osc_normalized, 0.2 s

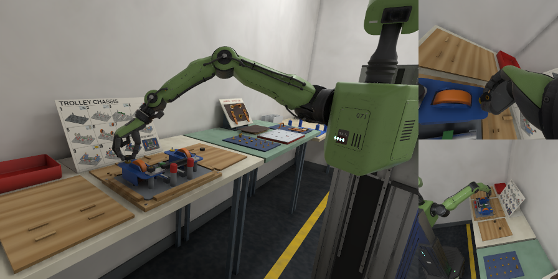R 629 -474 97, 0 1 -100, 100 -7 0, 19, tips 16 29 124, 24 64 125, 6 62 125, -10 43 56. Base. Camera 760 341 383, -48 -84 -26, -88 48 6

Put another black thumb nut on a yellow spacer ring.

[-0.001, 0.002, -0.013, 0.000, 0.000, 0.000, 1.00, 0.000, 0.000, 0.000, 0.000, 0.000, 0.000, 0.000, 0.000, 0.000, 0.000, 0.000, 0.000, 0.000, 0.000, 0.000]
